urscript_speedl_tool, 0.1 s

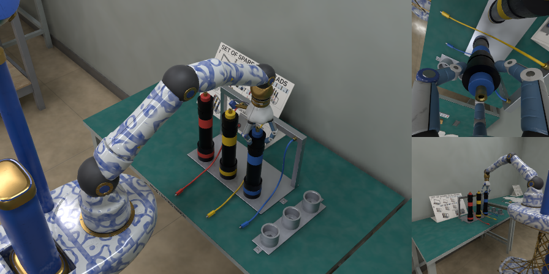R 166 1119 1210, -1 100 0, 76 1 65, 52, tips 0 -33 146, 31 17 146, -30 16 146. Base. Camera 2132, 0 68 73, 100 0 0

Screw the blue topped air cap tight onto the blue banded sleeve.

speedl(in_tool([0.000, 0.000, 0.000, 0.01, 0.01, 1.97]), a=5)
rq_move(189)
set_thumb([0.000, 0.000, 0.000])
set_index([0.000, 0.000, 0.000])
set_middle([0.000, 0.000, 0.000])
set_base([0.000, 0.000, 0.00])
